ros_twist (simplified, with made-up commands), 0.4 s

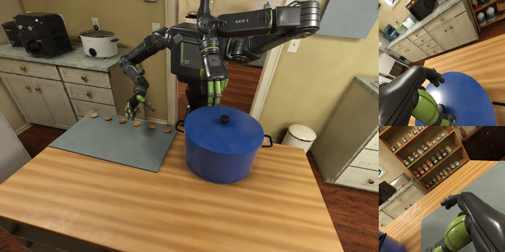R 396 -131 116, 43 85 -31, 89 -46 -1, 92, tips 15 -6 124, 23 100 125, 6 101 125, -10 40 66, -21 39 60. L 430 178 293, 0 1 -100, -78 -62 0, 70, tips 15 -4 125, 24 -89 125, 6 -90 125, -10 -40 66, -22 -39 60. Base. Camera 986 326 596, -75 -28 -60, -39 92 5

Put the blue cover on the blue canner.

finished: true
